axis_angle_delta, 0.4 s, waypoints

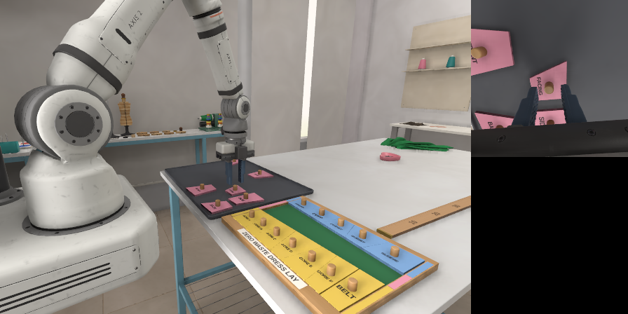R 480 125 45, 0 1 -100, 100 -9 0, 30. Base. Camera 54 -505 318, 54 80 -25, 83 -56 0

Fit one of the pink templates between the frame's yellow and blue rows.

position: -0.1 0.0 -2.1; rotation: 0.40 -0.92 0.04 0.2
base: 0.0 0.0 0.0
